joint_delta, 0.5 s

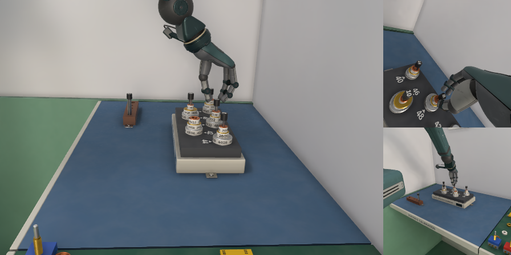R joints 8 64 78 1 0, 738 -82 133, 0 0 -100, 99 -14 0, 21, tips 15 29 125, 24 65 126, 6 65 125. Torso joints 797. Camera 284 -807 356, 45 83 -34, 89 -46 5

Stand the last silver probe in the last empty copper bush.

R441412644448501503t500498500i500502500m500502500
